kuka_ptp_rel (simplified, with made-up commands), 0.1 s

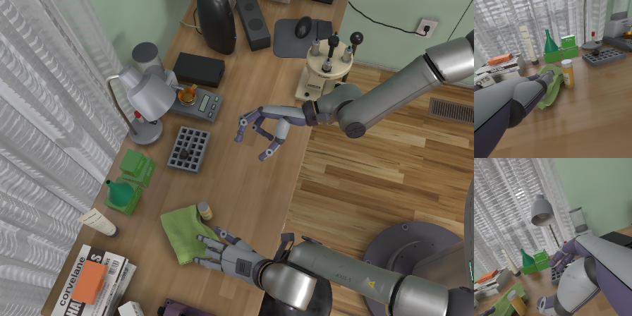R joints -11 42 93 2 -24 43, 735 -96 146, 50 73 -47, 86 -49 15, 57, tips 16 15 137, 26 89 138, 5 88 138, -11 30 89. L joints -7 52 73 -14 15 20, 727 134 24, 5 -37 -93, -100 -3 -5, 17, tips 61 -114 82, 33 -159 105, 5 -136 133, -22 -160 106. Camera 632 315 1025, 14 -39 -91, -98 -18 -7

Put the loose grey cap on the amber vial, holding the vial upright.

R: GRIP(57.5)
L: PTP_REL {A1 -0.02, A2 -0.51, A3 0.89, A4 -0.19, A5 0.02, A6 0.20}
L: GRIP(1.7)
